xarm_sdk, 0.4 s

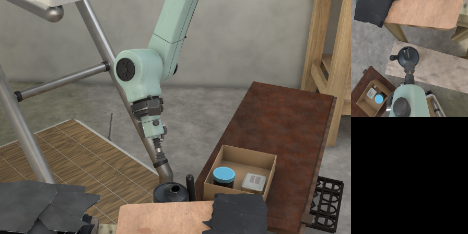R 777 -254 276, 55 -16 -82, -28 -96 -1, 40. Camera 1446 -870 909, -62 60 -50, 69 72 2
arm.set_servo_cartesian([776.8, -254.2, 276.3, -179.5, -35.2, -16.6])
arm.set_gripper_position(850)

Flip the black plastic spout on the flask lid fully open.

arm.set_servo_cartesian([782.7, -252.7, 265.7, -180.0, -36.6, -15.0])
